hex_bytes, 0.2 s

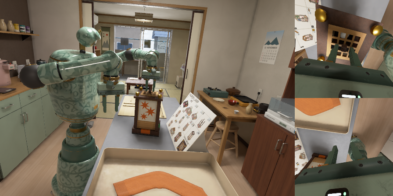R -144 285 702, 0 100 0, -93 0 -38, 40. L 38 275 1065, 1 100 0, -99 1 11, 34. Base. Camera 1405, 2 30 95, 100 -7 0

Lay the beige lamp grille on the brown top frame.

800800800800800800A2378B8296EC800800800B10800800800
